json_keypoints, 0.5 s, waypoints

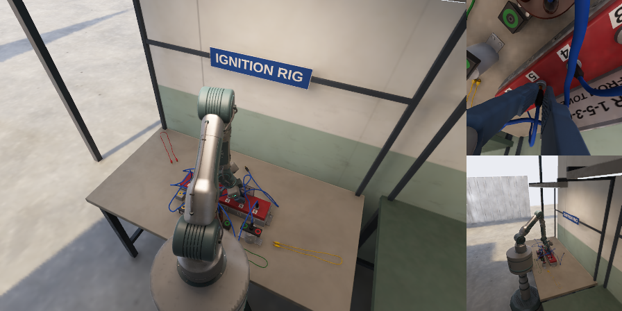R 430 -120 121, 14 -35 -92, 97 24 6, 12. Base. Camera -318 -124 1179, 70 4 -71, 8 -100 2
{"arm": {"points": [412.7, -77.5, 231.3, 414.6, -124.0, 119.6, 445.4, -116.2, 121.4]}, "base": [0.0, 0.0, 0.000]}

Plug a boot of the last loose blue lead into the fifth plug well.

{"arm": {"points": [411.5, -78.0, 225.9, 419.9, -122.2, 114.2, 439.2, -117.4, 115.5]}, "base": [-0.1, -0.1, 0.000]}
